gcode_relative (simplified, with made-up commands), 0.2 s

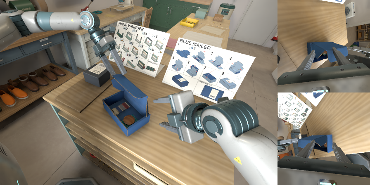R 531 -180 190, 30 62 -73, -31 -66 -69, 78. L 590 104 188, 3 -64 -77, 3 -77 64, 78. Base. Camera 232 -298 576, 58 44 -69, 65 -76 6

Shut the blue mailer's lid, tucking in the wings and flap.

T1 G91 G1 X11.6 Y38.6 Z-0.3 A-2.4 B1.5 C1.1 S77.7
T2 G91 G1 X-1.2 Y-3.5 Z1.0 A0.8 B-0.1 C0.0 S78.0
